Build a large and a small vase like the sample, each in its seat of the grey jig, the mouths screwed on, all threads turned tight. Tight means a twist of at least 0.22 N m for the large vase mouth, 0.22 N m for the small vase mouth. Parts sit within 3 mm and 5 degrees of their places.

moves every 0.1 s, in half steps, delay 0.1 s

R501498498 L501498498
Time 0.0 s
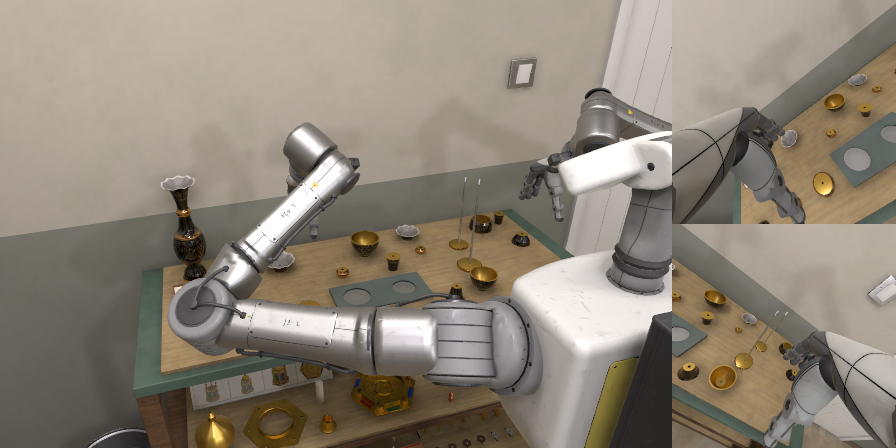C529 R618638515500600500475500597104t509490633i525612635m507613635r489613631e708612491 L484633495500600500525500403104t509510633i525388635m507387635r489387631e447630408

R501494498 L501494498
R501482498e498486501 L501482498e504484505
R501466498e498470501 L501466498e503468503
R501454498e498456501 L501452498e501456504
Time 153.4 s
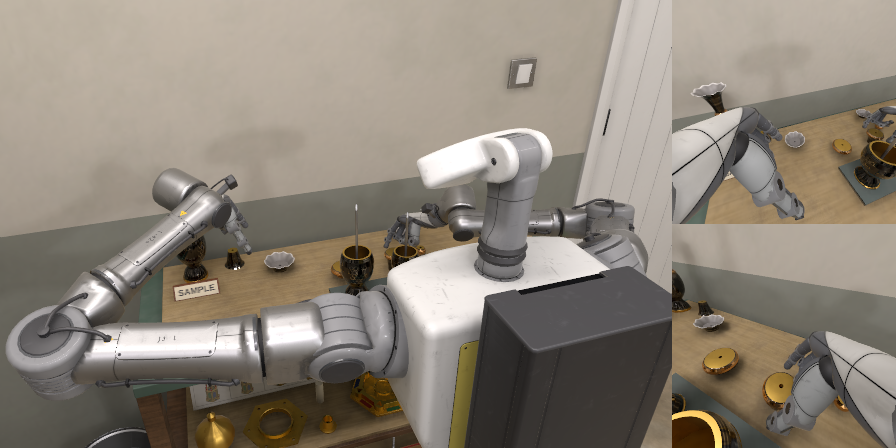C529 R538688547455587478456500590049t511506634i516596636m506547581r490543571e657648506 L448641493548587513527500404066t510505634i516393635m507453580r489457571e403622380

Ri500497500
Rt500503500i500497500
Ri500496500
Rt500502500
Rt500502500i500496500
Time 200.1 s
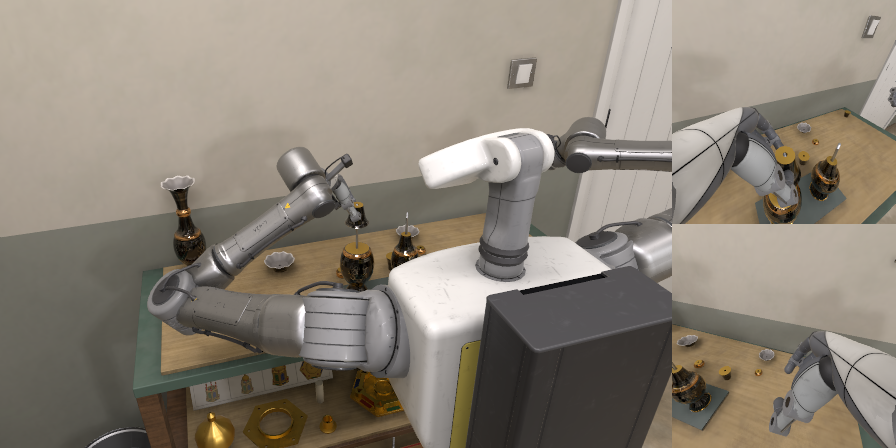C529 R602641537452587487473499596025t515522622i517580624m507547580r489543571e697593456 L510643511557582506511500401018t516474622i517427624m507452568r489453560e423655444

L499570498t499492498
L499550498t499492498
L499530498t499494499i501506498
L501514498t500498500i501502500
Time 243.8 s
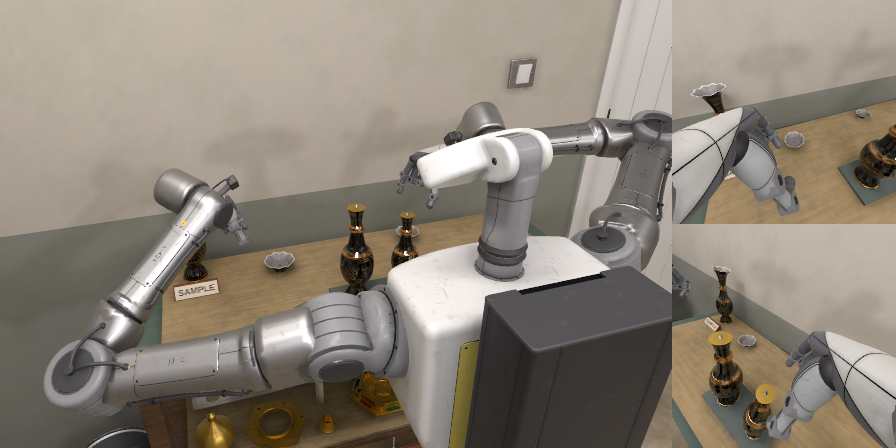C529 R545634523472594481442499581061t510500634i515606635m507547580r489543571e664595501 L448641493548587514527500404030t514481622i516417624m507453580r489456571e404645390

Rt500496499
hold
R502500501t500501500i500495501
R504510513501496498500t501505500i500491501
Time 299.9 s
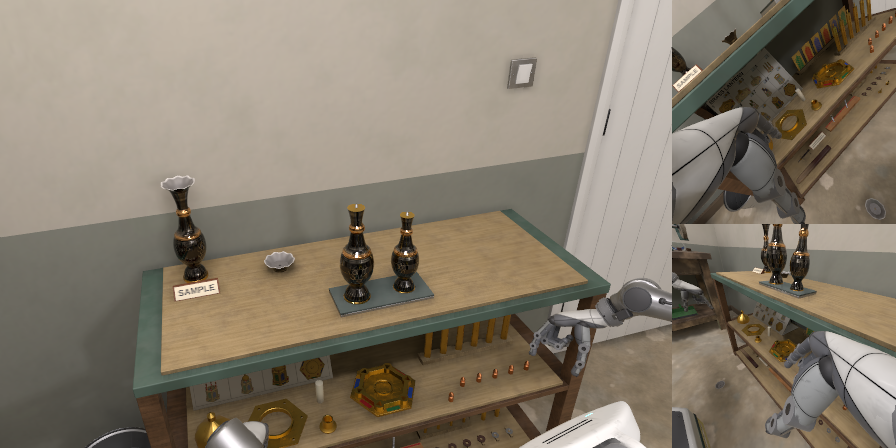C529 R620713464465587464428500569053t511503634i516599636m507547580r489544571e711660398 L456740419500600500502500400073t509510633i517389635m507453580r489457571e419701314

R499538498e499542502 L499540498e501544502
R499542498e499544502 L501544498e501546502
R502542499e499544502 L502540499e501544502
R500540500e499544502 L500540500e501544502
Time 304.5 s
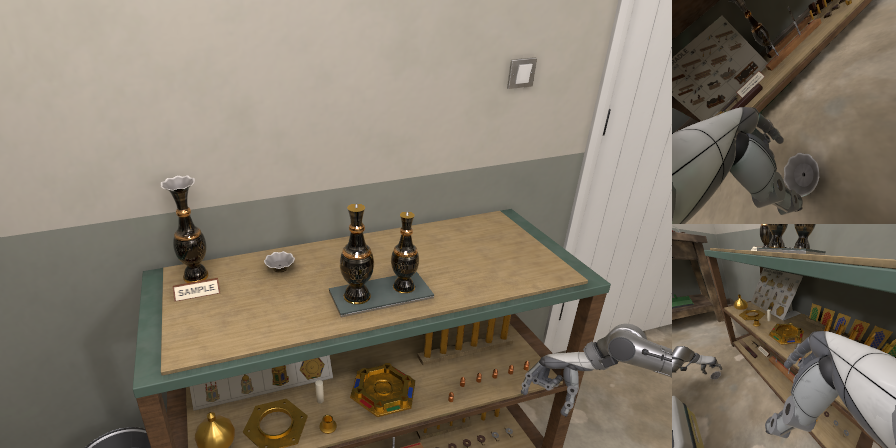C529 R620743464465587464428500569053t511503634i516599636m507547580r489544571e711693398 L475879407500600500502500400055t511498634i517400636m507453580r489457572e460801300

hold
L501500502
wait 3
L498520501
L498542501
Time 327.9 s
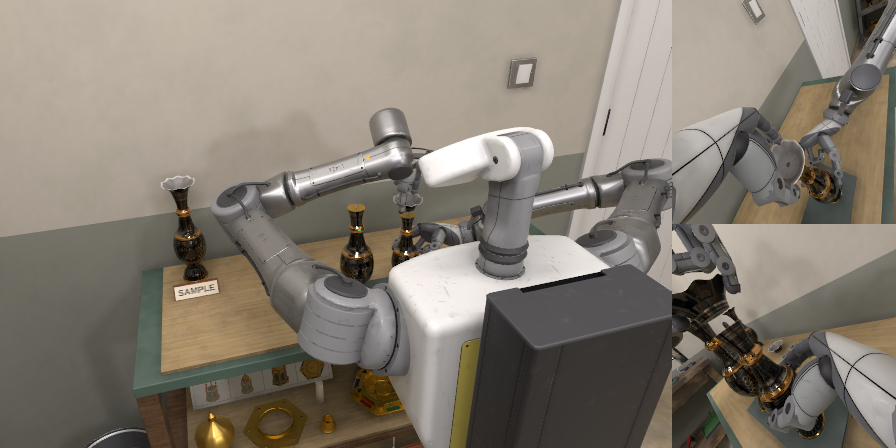C529 R542674521425538446441500581061t512510634i526586635m507590635r489544565e670621502 L541636520500600500459500409038t512487634i517414635m507452568r489454560e450620477

Rt501524497r500501497 Lt499488499
R499500496t501524497r500501498 Lt499488499
Rt501524497 Lt499488499
R499502496t501524497r500502499 Lt499488499
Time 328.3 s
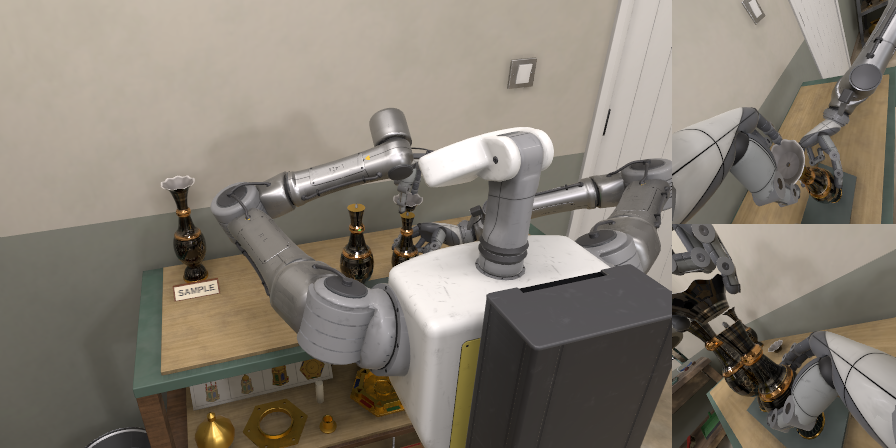C529 R542674521425538446441500581061t512510634i526586635m507589635r489546561e670621502 L541636520500600500459500409038t512487634i517414635m507452568r489454560e450620477

Rt501524497 Lt499488499
R499504496t501524497 Lt499488499
R499506496t501524497 Lt499488499
R499506498500500500500t501524497 Lt499488499
R499508498t501524497 Lt499488499
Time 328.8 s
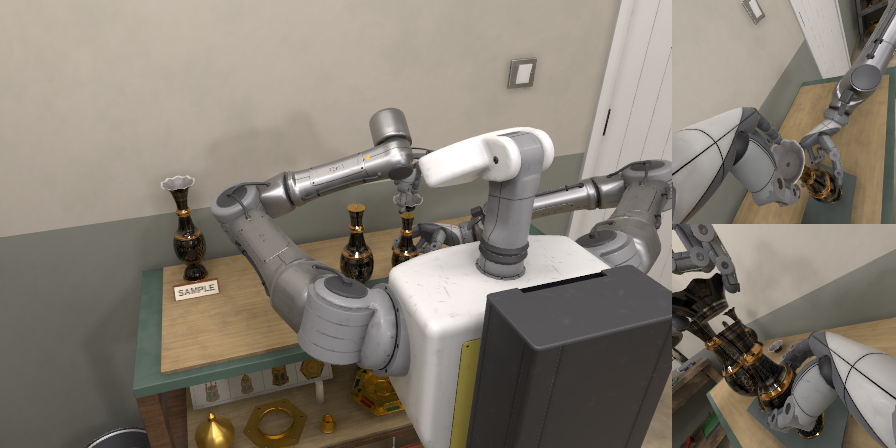C529 R542674521425538446442500581061t512510634i526586635m507590635r489547560e671621502 L541636520500600500459500409038t512487634i517414635m507452568r489454560e450620477

Rt501524497 Lt499488499
Rt501524497 Lt499488499
Rt501524497 Lt499488499
R499506496t501524497 Lt499488499
Rt501524497 Lt499488499
Rt501524497 L499500498t499488499
Rt501524497 L499508496t499488499
Rt501524497 L499514496t499488499
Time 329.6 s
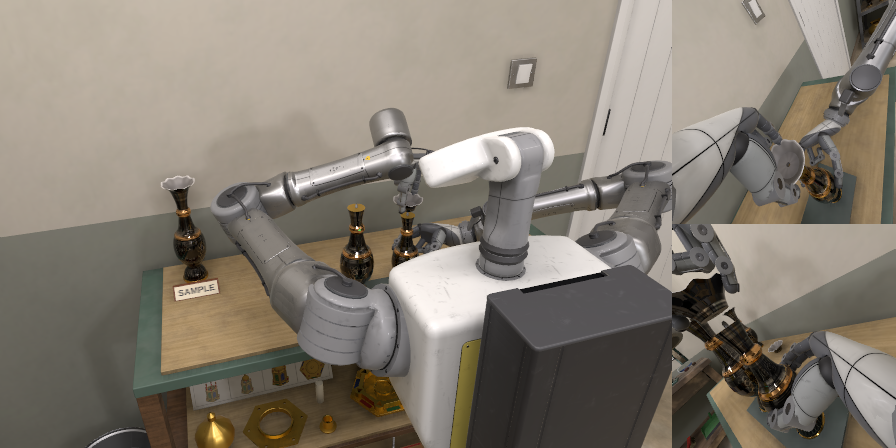C529 R542674521425538446442500581061t512510634i526586635m507589635r489547560e671622501 L541636520500600500459500409038t512487634i517414635m507452568r489454560e450620477

Rt501524497 L499514498t499488499
Rt501524497 L499512498t499488499
Rt501524497 Lt499488499
Rt501524497 Lt499488499
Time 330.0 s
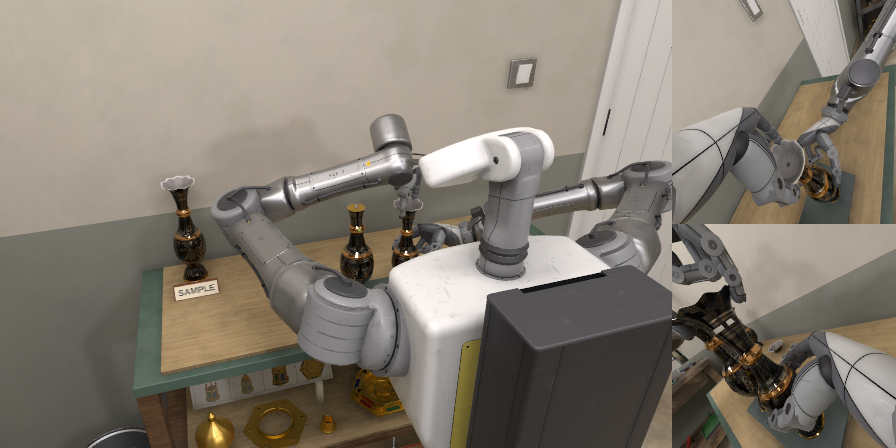C529 R542674521425538446442500581061t512510634i526586635m507589635r489547560e671622501 L541639519500600500459500409037t513486634i517415635m507452568r489454560e450622477

Rt501524497 Lt499487499
Rt501524497 Lt499488499
Rt501524497 L498498501498500499500t499488499
Rt501524497 L498500501492500500500t499488499
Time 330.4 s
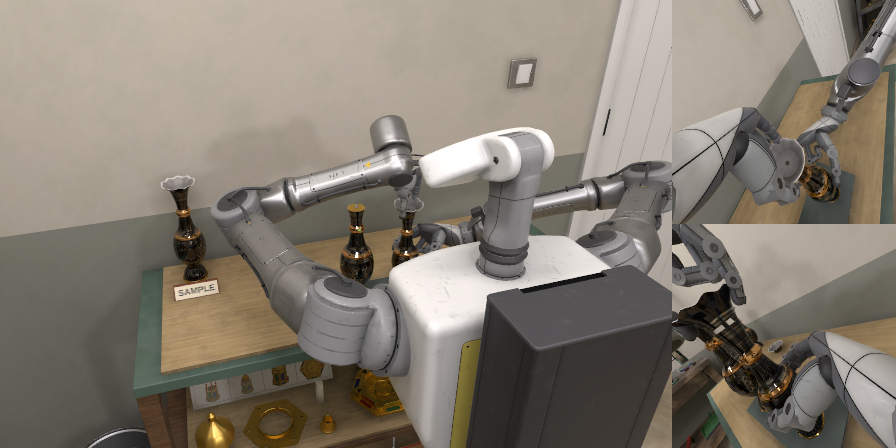C529 R542674521425538446442500581061t512510634i526586635m507589635r489547560e671622501 L541639519500600500459500409036t513486634i517415635m507452568r489454560e450622477

Rt501524497 L498500501488500501500t499488499
Rt501524497 L498500499492500500500t499488499
Rt501524497 L498500499t499488499
Rt501524497 L498502499t499488499
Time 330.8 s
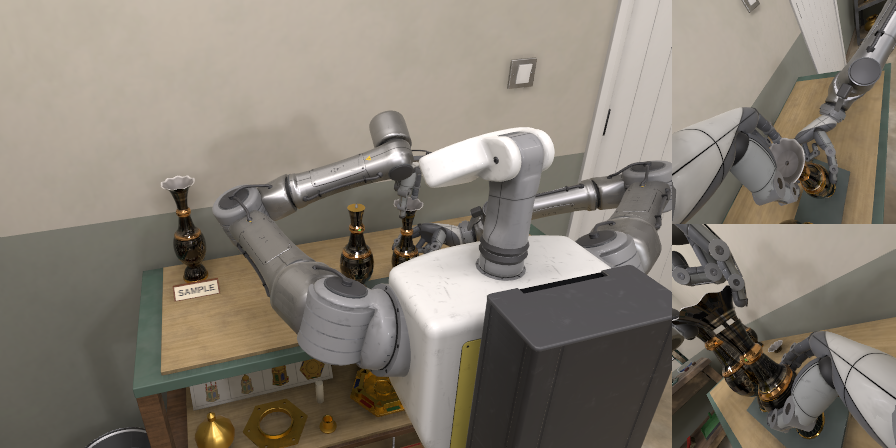C529 R542674521425538446442500581061t512510634i526586635m507589635r489547560e671622501 L541640519499600494459494409036t513486634i517415635m507452568r489454560e451621477

Rt501524497 L499502498t499488499
Rt501524497 Lt499489499
Rt501524497 Lt499488499
Rt501524497 Lt499488499
Rt501524497 Lt499488499
Rt501524497 L499500498498506501500t499486498i501511499
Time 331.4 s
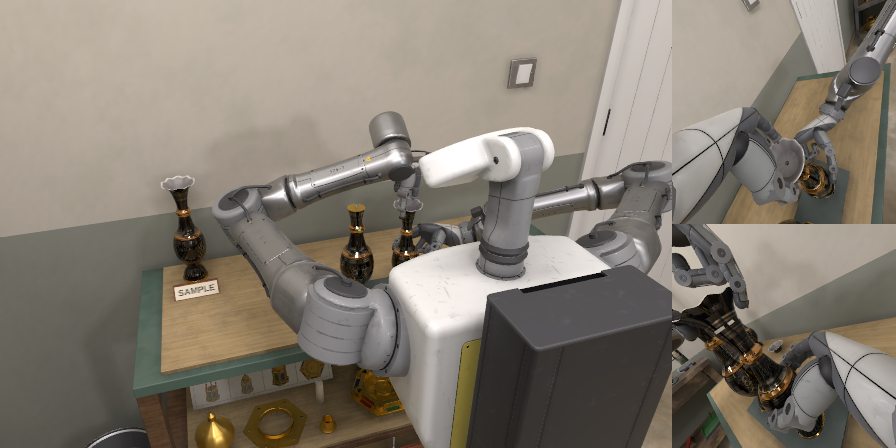C529 R542674521425538446442500581061t512510634i526586635m507589635r489547560e671622501 L541640519500600494459494409036t513486634i517415635m507452568r489454560e451622477

Rt501524497 L499500498500518500500t499485498i501512499
Rt501524497 L498500499500530500500t499485498
Rt501524497 L497500497500536500500t499486498
Rt501524497 L498500499500538500500t499486498
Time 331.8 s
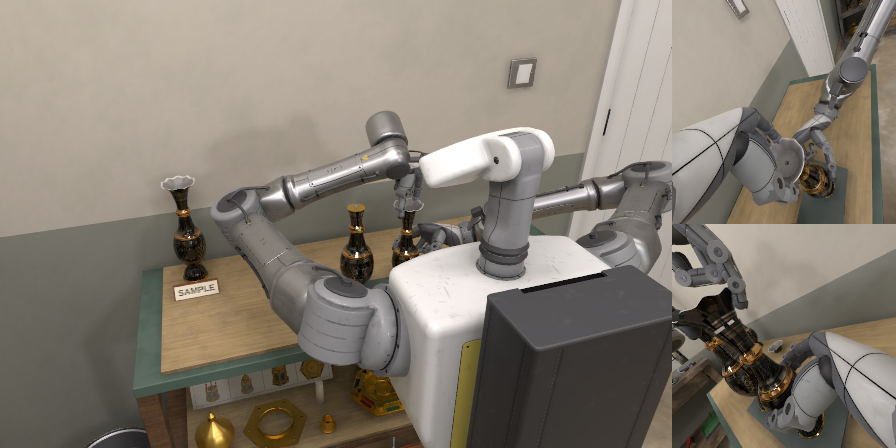C529 R542674521425538446442500581061t512510634i526586635m507589635r489547560e671622501 L541640519499600494448494415035t513485634i517416635m507452568r489454560e450623477

Rt501524497 L498500499500538500500t499486498
Rt501524497 L499500496498536501500t499486498
Rt501524497 L499500498498536501500t499486498
Rt501524497 L499500498500536500500t499486498
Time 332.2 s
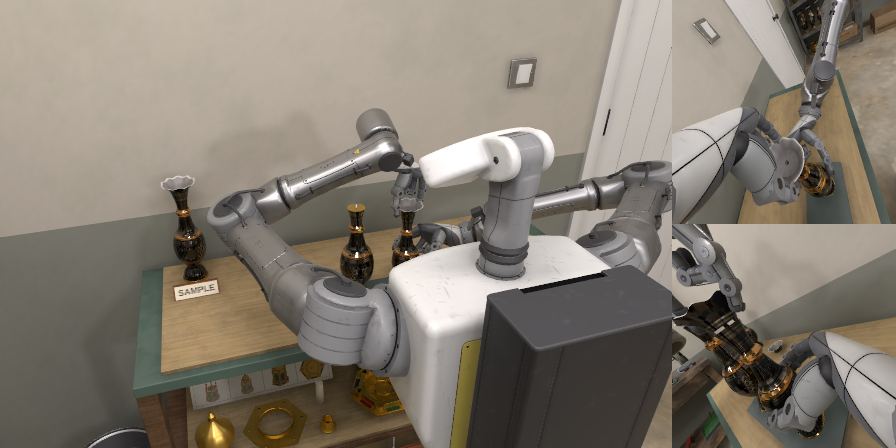C529 R542674521425538446442500581061t512510634i526585635m507589635r489547560e671622501 L541640519496600494424494435035t513485633i517416635m507452568r489454560e449624476

Rt501524497 L498500499500536500500t499486498
Rt501524497 L498500499500538500500t499486498
Rt501524497 L499500498498538501500t499486499
Rt501524497 L499500496498536501500t499486499
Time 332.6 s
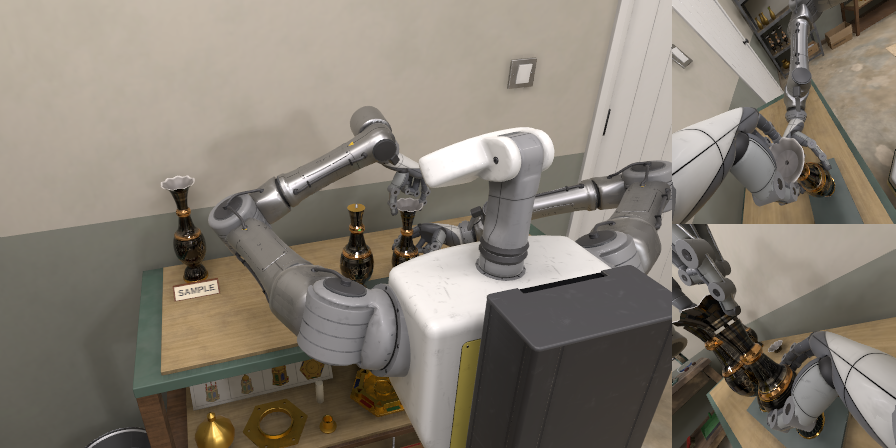C529 R542674521425538446442500581061t512510634i526585635m507589635r489547560e671622501 L541640519495600496410494456035t513485633i517416635m507452568r489454560e449625476

Rt501524497 L498500499500536500500t499486499
Rt501524497 L498500499500536500500t499485498
Rt501524497 L497500497498536501500t499485498
Rt501524497 L499500498498536501500t499486498
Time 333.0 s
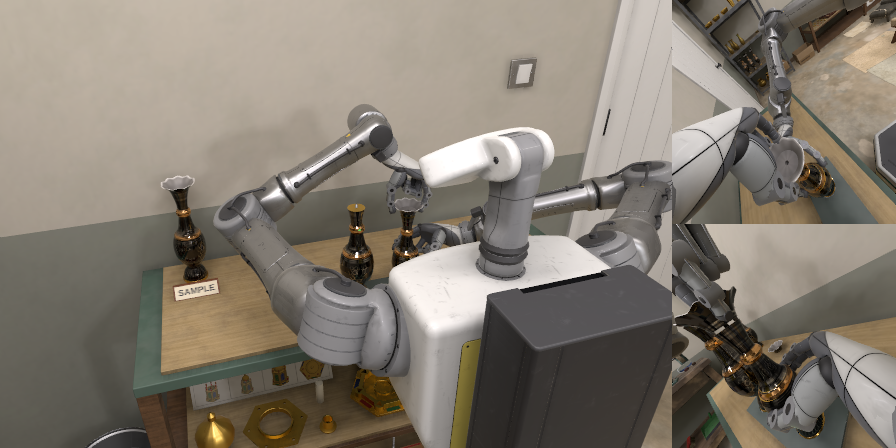C529 R542674521425538446442500581061t512510634i526585635m507589635r489547560e671622501 L541640519495600497402494482035t513485634i517416635m507452568r489454560e452626478

Rt501524497 L498500499501536502500t499486498
Rt501524497 L498500499501536502500t499486498
Rt501524497 L499500498500536500500t499486498
Rt501524497 L498500499500536500500t499486498
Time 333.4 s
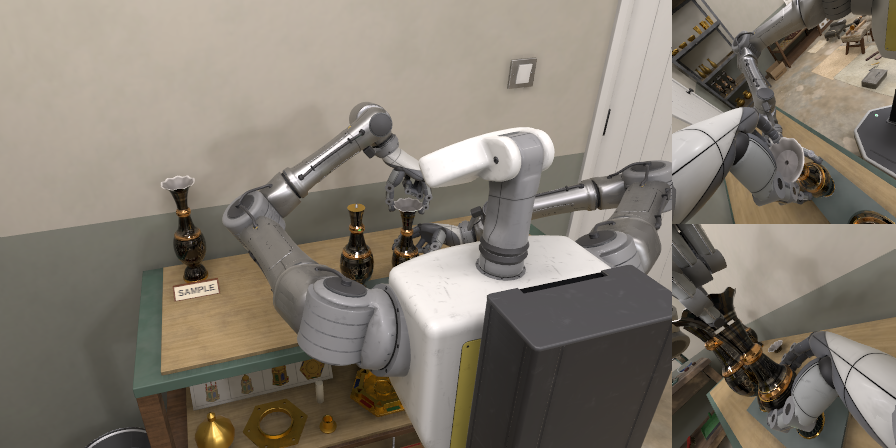C529 R542674521425538446442500581061t512510634i526585635m507589635r489547560e671622501 L541640519494600498401494510035t513485633i517416635m507452568r489454560e456626480

Rt501524497 L497500497501538502500t498486498
Rt501524497 L497500497501538502500t498486498
Rt501524497 L499500498501536502500t498486498
Rt501524497 L498500499501536502500t498486498e526480512
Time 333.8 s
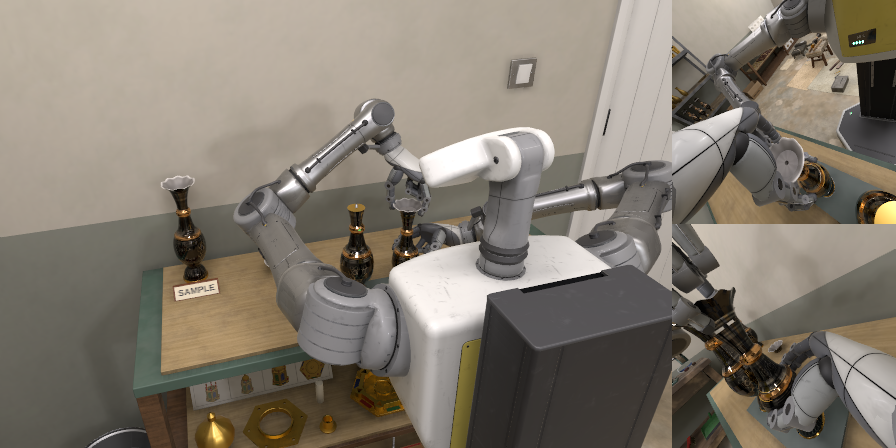C529 R542674521425538446442500581061t512510634i526585635m507589635r489547560e671622501 L541640519494600500407494537035t513485633i517416635m507452568r489454560e462626482

Rt502524497e498510501 L498500499500536500500t498486499e519466507
Rt502524497 L498500499500536500500t498486499e516460506
Rt502524497 L498500499501536502500t498486498e521458507
Rt502524497 L498500499501532502500t498486498e523466508
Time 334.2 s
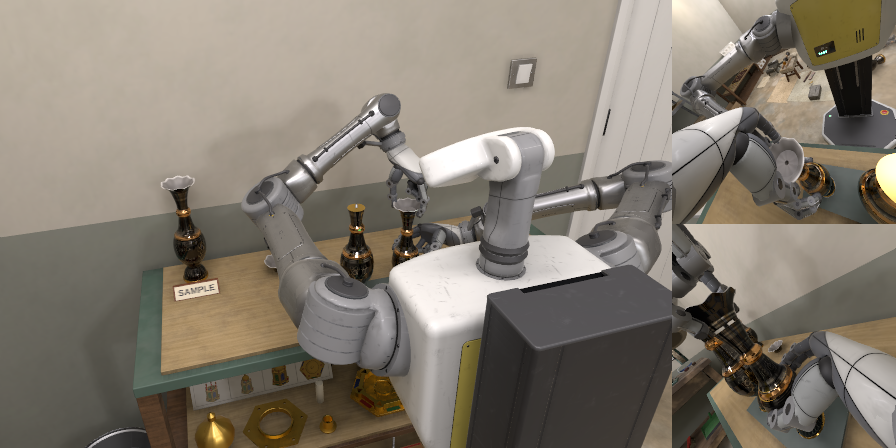C529 R542674521425538446442500581061t512510634i526585635m507589635r489547560e671622501 L541640520494600502423494564035t513485634i517416635m507452568r489454560e467617484

Rt502524497 L499500498500518500500t498486498
Rt502524497 Lt498486498
Rt502524497 Lt498486498
Rt502524497 Lt498486498
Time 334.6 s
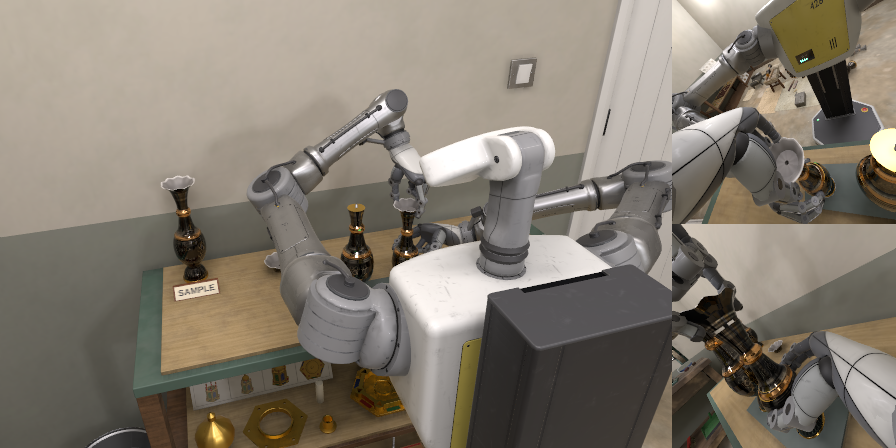C529 R542674521425538446442500581061t512510634i526585635m507589635r489547560e671622501 L541640520494600503431494572035t513485633i517416635m507452568r489454560e468615485

Rt502524497 Lt499491499i501508499
Rt502524497 L497498497500500500500t500498500i500502500e500490500
Rt502524497 Lt500501500i500499500e498482499
Rt502524497 L498498499499500498500
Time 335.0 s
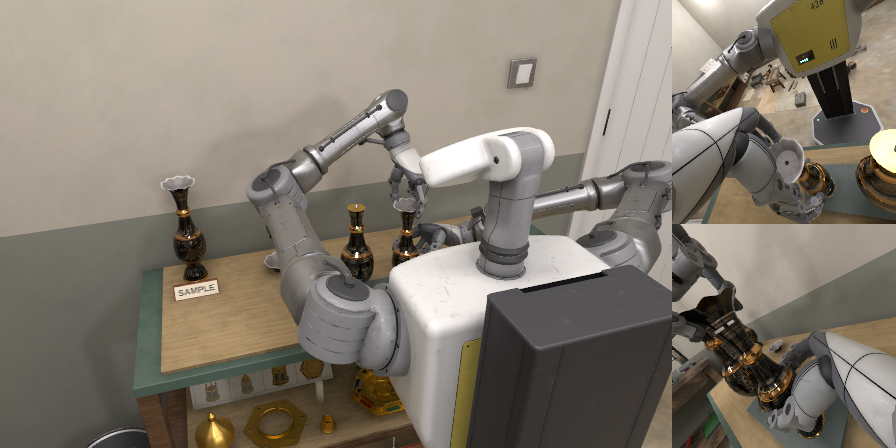C529 R542674521425538446442500581061t512510634i526585635m507589635r489547560e671622501 L541640520494600502431494572037t513487633i517415635m507452568r489454560e467613484

Rt502524498 Li500499500e497490497
Rt502524498 L498498499499500498500t500501500
Rt502524497 L497496497499500496500t499503500i500497500
Rt502524497 Lt499508500i500491500m500501504r500502504
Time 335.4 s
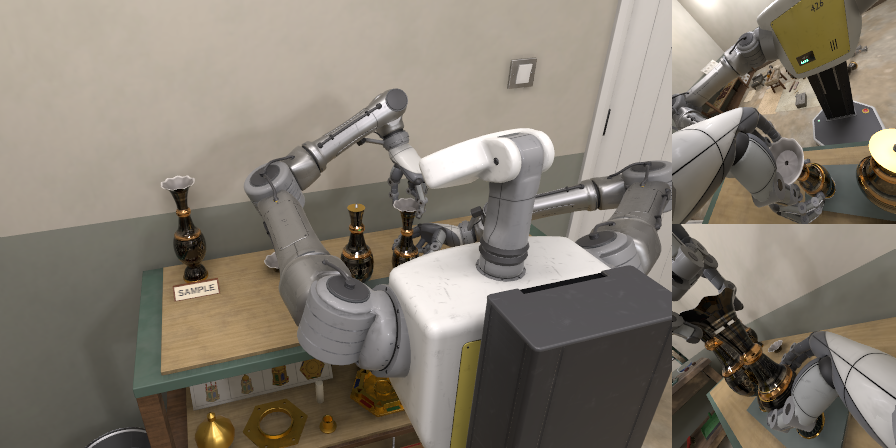C529 R542674521425538446442500581061t512510634i526585635m507589635r489547560e671622501 L541640520495600502431496572039t512488633i517413635m507452568r489454560e467612484

Rt502524497 L498496499499500496500t498510500i499486500m500502508r500503507
Rt502524497m500488498 L499496498498500494500t499507500i500491500m500502508r500502508
Rt502524497 L499496498498500494500t500503500i500497500m500500507r500501506
Rt502524497 Li500501500m500499505r500500504
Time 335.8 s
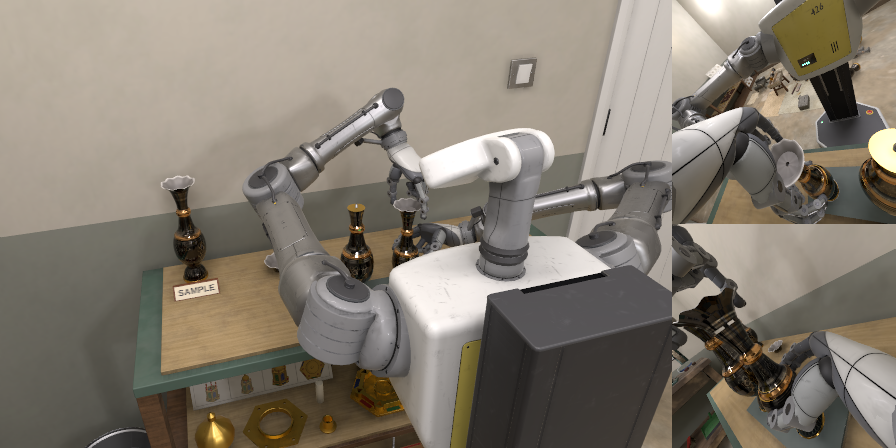C529 R542674521425538446442500581061t512510634i526585635m508589635r489547560e671622501 L541640519499600501431499572054t511497633i517401635m507454576r489457568e466613484

Rt502524497m499488498 Lr500500503
Rt502524497
Rt502524498
R497506497t502524498
Rt502524498
Rt502525497
Rt502525497 L499500496
Rt502525497
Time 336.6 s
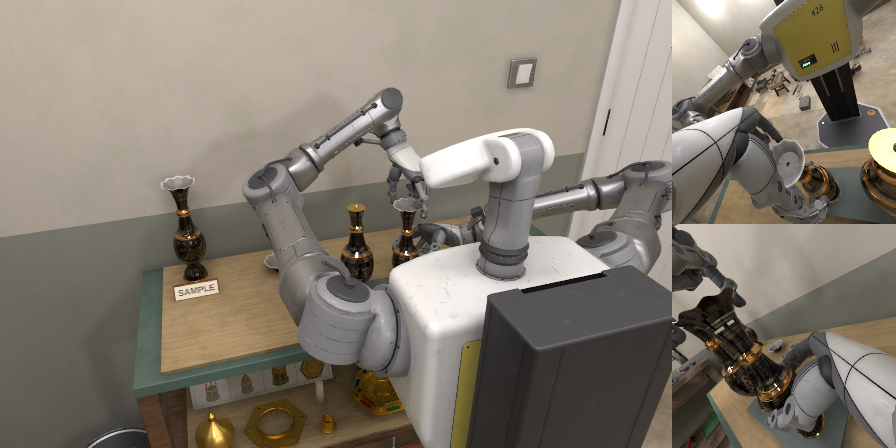C529 R542674521425538446442500581061t512510634i526585635m508589635r489547560e671622501 L541639520500600500431499572054t511497633i517401635m507453580r489457571e466613484

Rt503525497
Rt503525497
Rt503525497
Rt503525497 L498498499500468500500
Rt503524497 L499498498500424500500
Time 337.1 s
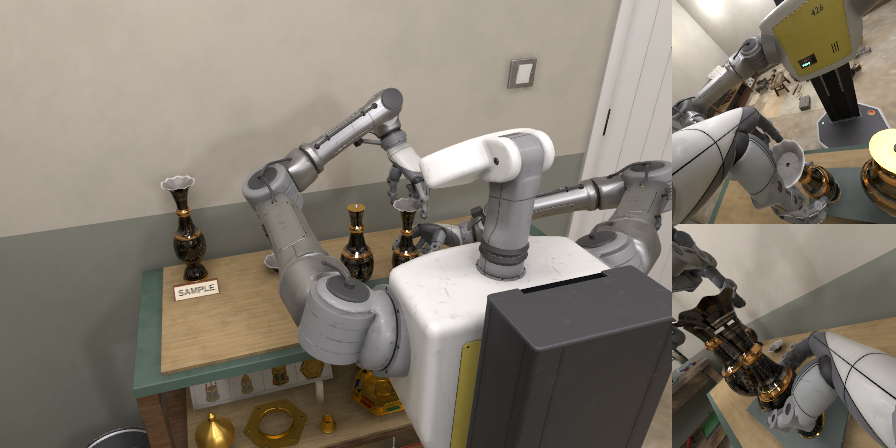C529 R542674521425538446442500581061t512510634i526585635m508589635r489547560e671622502 L541639519500600500429499570054t511497633i517401635m507453580r489457571e466613484

Rt503524498 L497496497499400498500e411492456
Rt503525498 L499496496501394498500
Rt503525497 L501498498501394498500
L501498498501394498500
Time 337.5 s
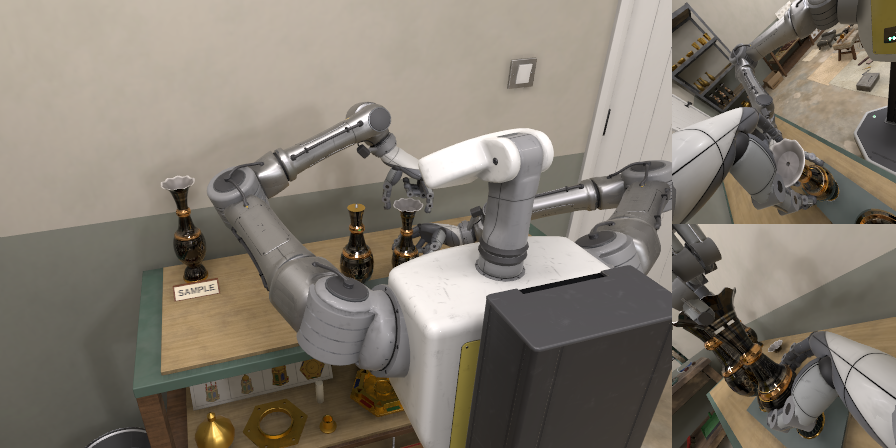C529 R542674521425538446442500581061t512510634i526585635m508589635r489547560e671622501 L541639519498600500400498505054t511497633i517402635m507453580r489457571e450610476

L501498498501394498500
L501498496503392497500
L501498496503394497500
L501498498504394499500
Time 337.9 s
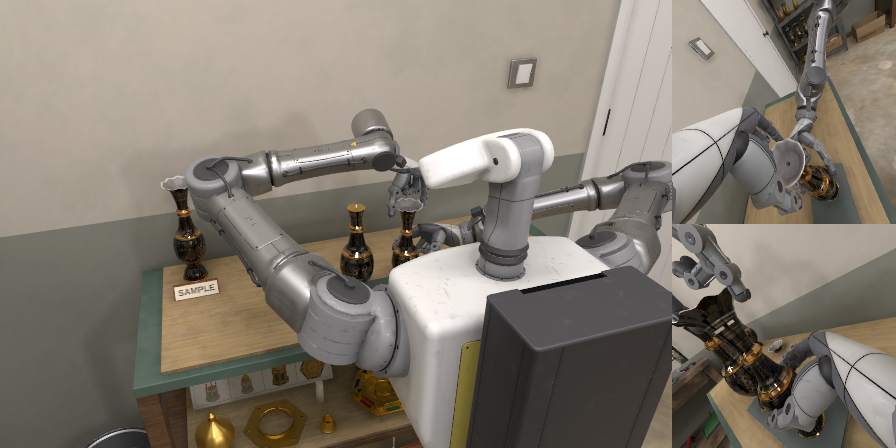C529 R542674521425538446442500581061t512510634i526585635m508589635r489547560e671622501 L541639519499600499427499432054t511497633i516402635m507453580r489457571e442602469

L502500499502392499500
L502498501502392499500t501497500i500502500
L501498502502394501500t501494500i500506500
L500498500501394504500t502491500i500509500e593454535
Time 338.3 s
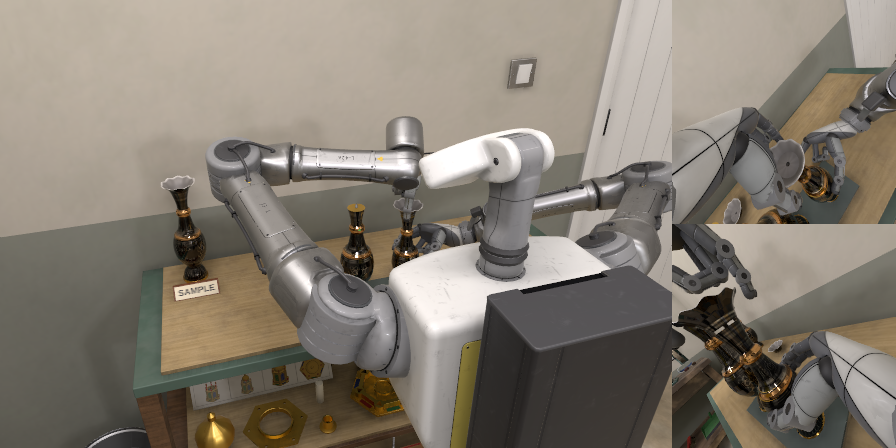C529 R542674521425538446442500581061t512510634i526585635m508589635r489547560e671622501 L541639520501600499498499400052t511496633i516403635m507453580r489457571e450594472

L499498498501422504500t502490500i500510500
L499496498503462503500t502489501i500511501e541470507
Lt500500501i500506500
R497506497 Lt500497500i500504500
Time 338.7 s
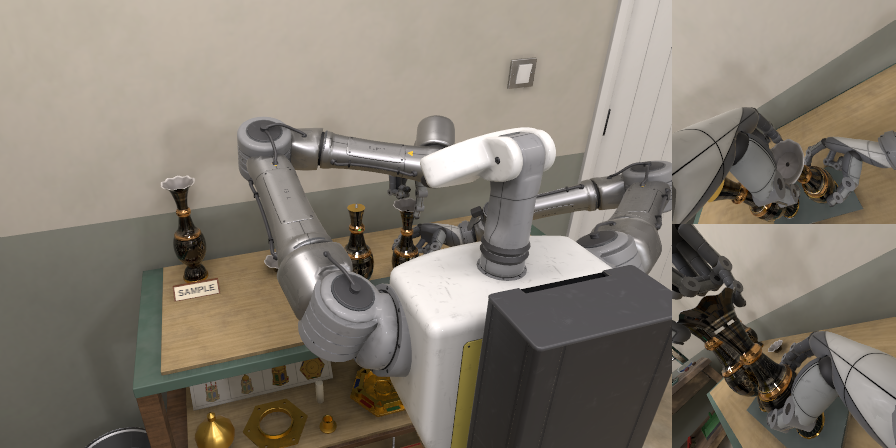C529 R542674521425538446442500581061t512510634i526585635m508589635r489547560e670622502 L542639520500600500543500410039t512488634i517412636m507453580r489457571e465586477

Lt500490499i500509499m500500497r500500497
Lt501484498i501513498
Lt501485499m500500496r500500497
L499498498500532500500t501485499i501514499m500500497r500500497
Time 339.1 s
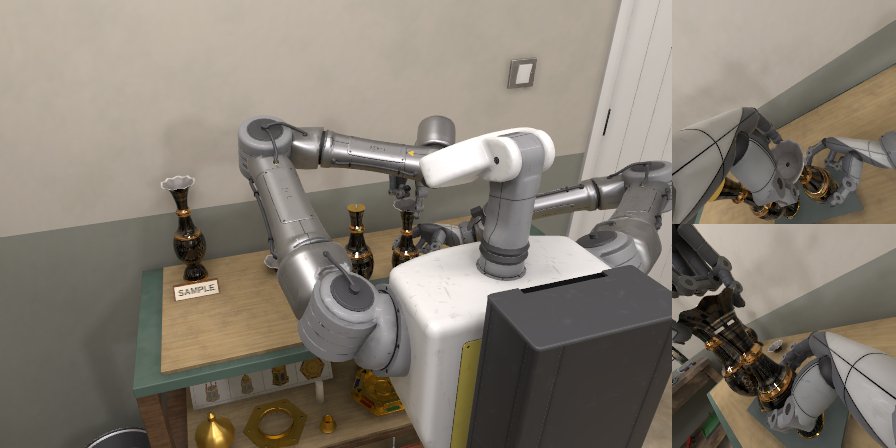C529 R542674521425538446442500581061t512510634i526585635m508589635r489547560e671622502 L542639520500600500543500410037t513486634i517414635m507453577r489457569e465586477

L499500496500576500500t501486499m500500497r500500497e432526477
L496500495499600498500t501486499m500500497r500500497
L496500495499608498500t500486499m500500497r500499497
L497500497499610498500t500486499m500500497r500499497
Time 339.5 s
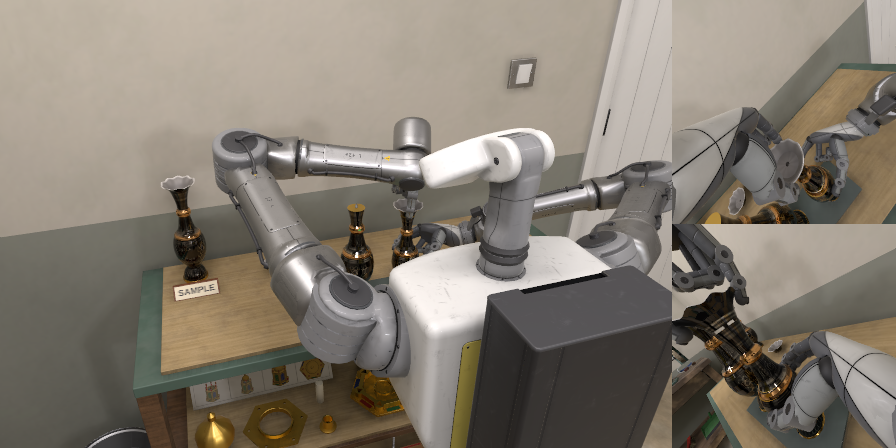C529 R542674521425538446442500581061t512510634i526585635m508589635r489547560e671622502 L542640519499600499488499401036t513486634i516414635m507453573r489456565e454590473

L497500497499610498500t500486498m500500497r500499497
L497500497501608496500t500486498m500500497
L498498499501608496500t500487498m500499497r500499498
L498498499499608498500t500487499
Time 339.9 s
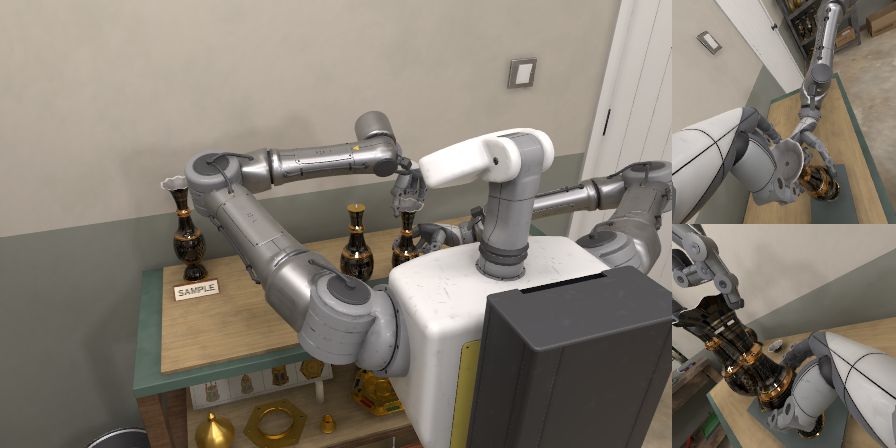C529 R542674521425538446442500581061t512510634i526585635m508589635r489547560e671622501 L541640519499600500420499441036t513485634i516414635m507453569r489455562e442599468

L498498499498608499500t500487499r500498499
L498498499498608499500t500487499
L499498498498610499500t500487499
L499498498498610499500t500487499
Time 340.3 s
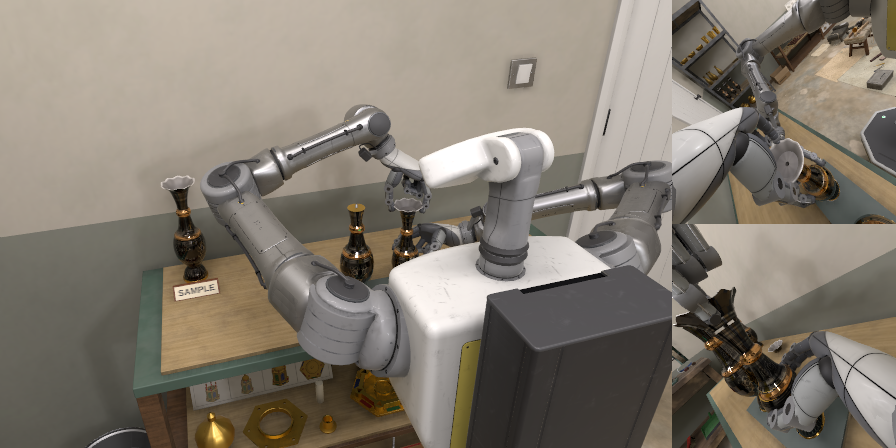C529 R542674521425538446442500581061t512510634i526585635m508589635r489547560e671622501 L541640519499600501401499517036t513485634i517414635m507452568r489453560e447607474

L499498498498608499500t500488499i501512499e599510550
L499498498498580501500t500494500i500505500
L499496498498538501500t500499500i500499500
L499496496499514502500t500501500
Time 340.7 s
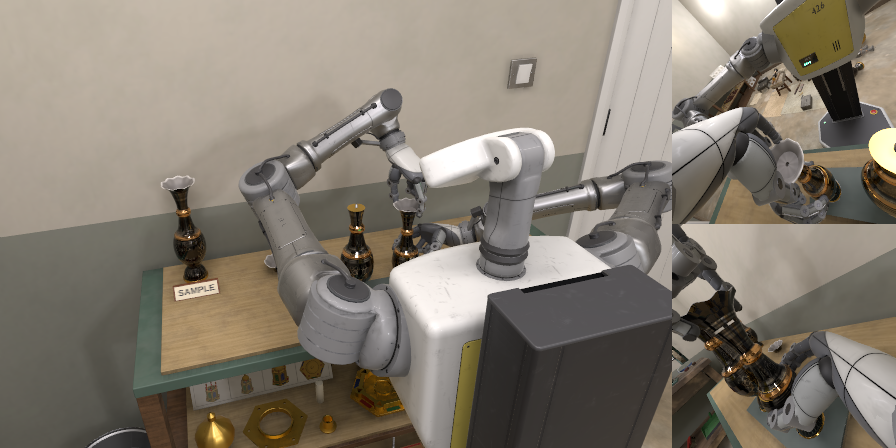C529 R542674521425537446442500581061t512510634i526585635m508589635r489547560e671622501 L541640519501600501432500573038t513486634i517414636m507452568r489453560e464611483

L499496496499506502500i500499500
L499496498500474500500
L499496498500428500500t500501500i500498500
L497498497500400500500t499504500i500493500m500501502r500501502e414488459
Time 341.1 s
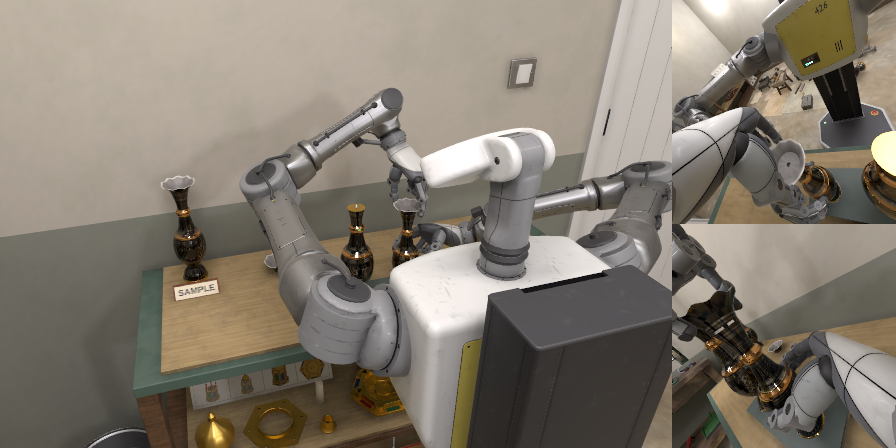C529 R542674521425537446442500581061t512510634i526585635m508589635r489547560e671622502 L541640520500600500424500565041t512489634i517412636m507452568r489453560e465611483

L499498496500392500500t499509500i500489500m500501506r500502505
L501498496501392498500t499510500i500489500m500500506r500501506
Rt506525498m498488498 L501498498503390497500t499505500i500495500m500500507r500501506
Rt506525498 L499498498503392497500t500501500i499500500m500500506r500501505
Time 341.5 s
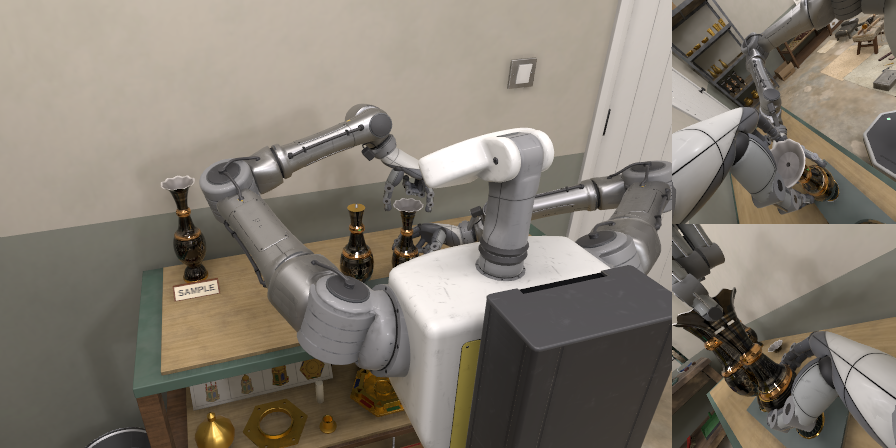C529 R542674521425538446442500581061t512510634i526585635m508589635r489547560e671622501 L541639519498600499400498491056t511498634i517400636m507452574r489455566e447605473

Rt506525497 L499498496501392498500t500498500m500501505r500502504
Rt506525497 L501500496501392498500i500501500r500501503
Rt506525497 L501500498503392497500
Rt506525497 L502500499504392499500m500500501
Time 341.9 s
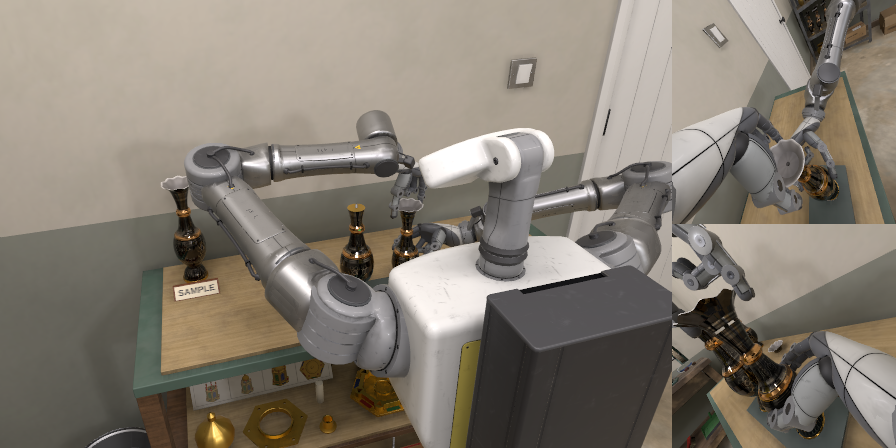C529 R542674521425538446442500581061t512510634i526585635m507589635r489547560e671622501 L541639519500600499446499416054t511497634i516401636m507453580r489457571e444593467

Rt506525497 L502498501502392499500i500499500e566456529
Rt506525498 L502498501502392501500t501496500i500503500
Rt506525497 L500498500502392501500t501493500i500506500
Rt506525497 L498498499501420502500t502490500i500510500
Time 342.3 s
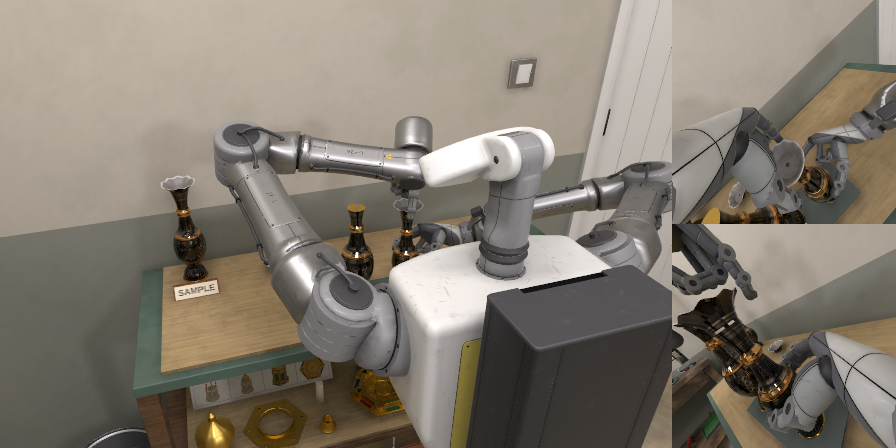C529 R542674521425538446441500581061t512510634i526585635m507589635r489547560e671622501 L542639520501600499514499401051t511495634i516402636m507453580r489456571e455586472

Rt506525497i498487498 L498498499501462504500t502489500i500510500
Rt506524497 L498500499501488504500t502490500i500510499
Rt506524497 Lt500499500i500501500
Rt506525498 Lt500494500i500505500m500500498r500500498
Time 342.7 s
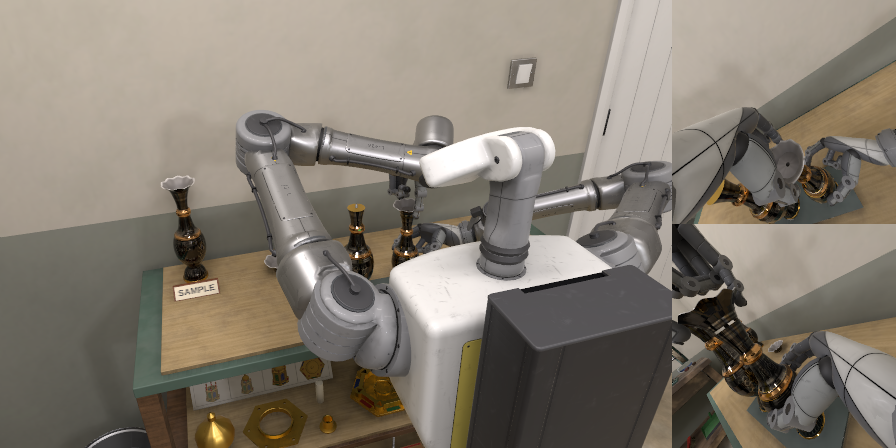C529 R542674521425538446441500581061t512510634i526585635m507589635r489547560e671622502 L542639520500600500540500408038t512487634i516412635m507453580r489456571e464583475

Rt506525498 L498498499t500488499i501510500m500500496r500500497
Rt506525498 Lt500487499i501512499r500500497
Rt506525497 Lt501485498i501513498m500500497r500500497
Rt506525497 L499498498500514500500t501485498m500500497r500500497e488500495
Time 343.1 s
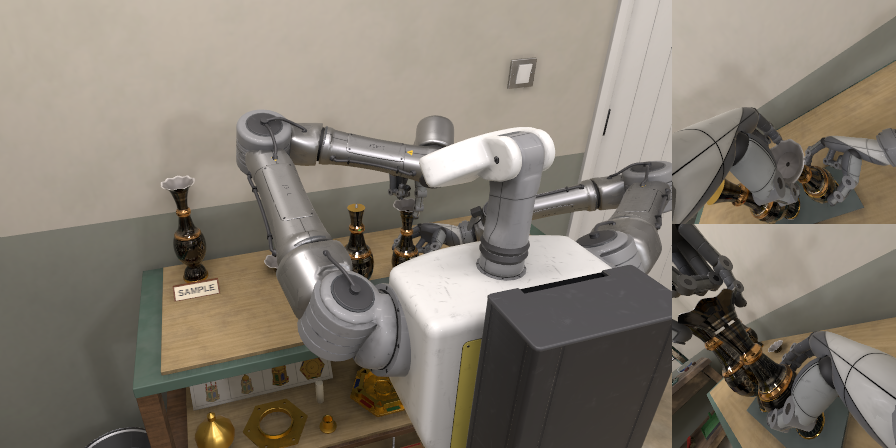C529 R542674521425538446442500581061t512510634i526585635m507589635r489547560e671622502 L542639520500600500540500408037t513486634i517413635m507453577r489456568e465582475

Rt506525497 L499500496500552500500t501485498m500500497r500500497
Rt506525498 L497500497499588498500t501485498i501512499m500500497r500500497
Rt506524497 L495500497499604498500t500486499m500500497r500499497
Rt506524497 L497500497501606498500t500486499m500500497r500499497e420544466
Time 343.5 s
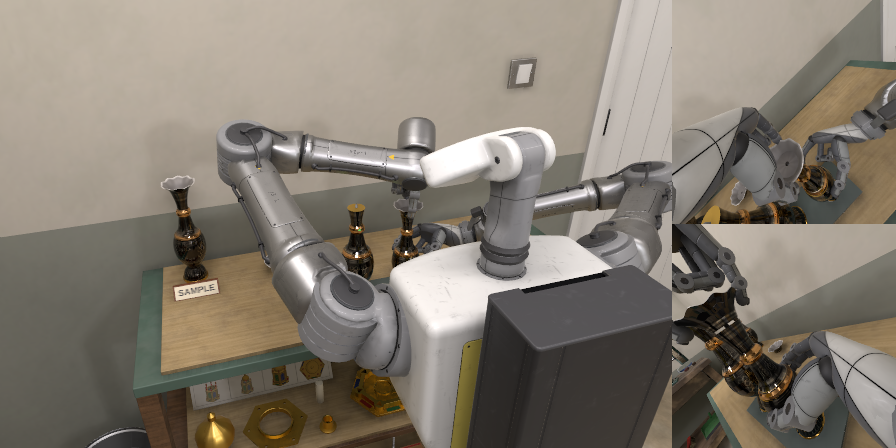C529 R542674521425538446442500581061t512510634i526586635m507589635r489547560e671622502 L542640520499600499496499400036t513485633i517413635m507453573r489456564e456586473

Rt506525498m500488498 L499500496501606498500t500486499m500500497r500499497
Rt506525498 L498498499499606498500t500487499m500499497r500499498
Rt505525498 L496498499499606496500t500487498
Rt506525498 L498498499499606496500t500487498m500499498r500498499
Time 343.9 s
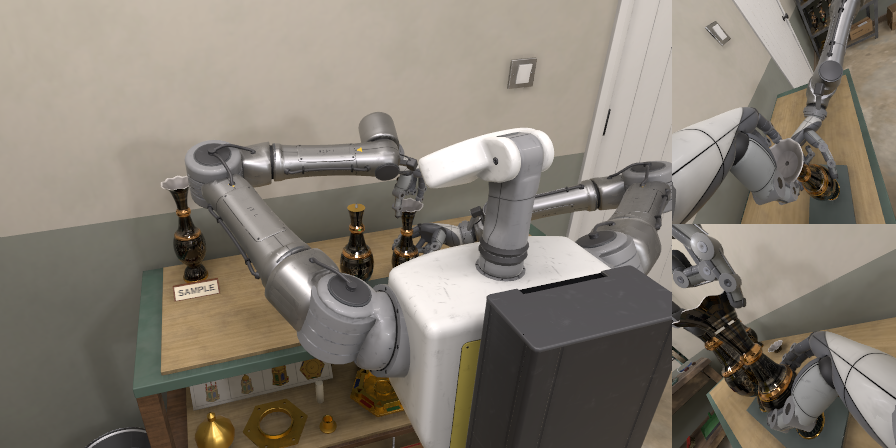C529 R542674521425538446442500581061t512510634i526585635m508589635r489547560e671622501 L541640519498600500426498433035t513484634i517414635m507452569r489455561e443594467

Rt506525498 L498498499499606498500t500486498m500499499
Rt506525497 L500498500499606498500t500487499
Rt506525497 L499498498498608499500t500487499
Rt506525497 L499496498498608499500t500487499
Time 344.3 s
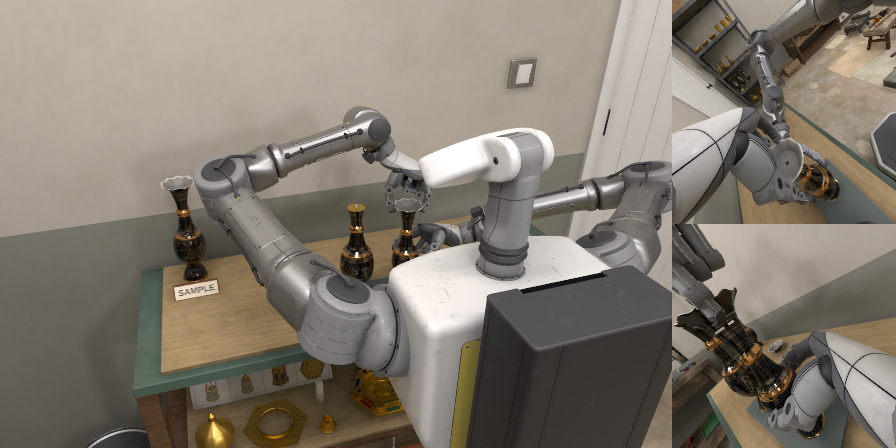C529 R542674521425538446442500581061t512510634i526585635m508589635r489547560e671622501 L541640519499600501400499505036t513484634i517414635m507451568r489453560e445603471

Rt506525498 L499498498498606499500t500487499
Rt506525498 L501498498496594501500t500491499i500508500
Rt506525497 L501496498496558501500t500498500i500502500e566498529
Rt506525497 L501496496498524501500t500501500i500499500
